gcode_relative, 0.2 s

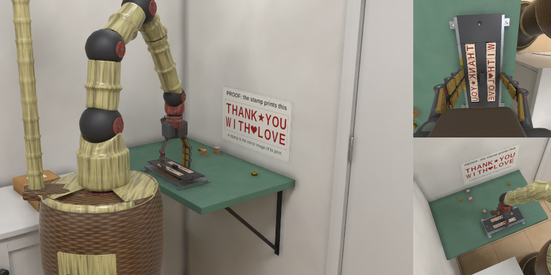R 489 -160 46, 0 0 -100, -65 76 0, 91. Camera -1448 -416 723, 96 7 -28, 7 -100 1

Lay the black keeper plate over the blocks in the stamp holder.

G91 G1 X0.0 Y-0.4 Z-4.1 A0.0 B0.0 C0.0 S83.5
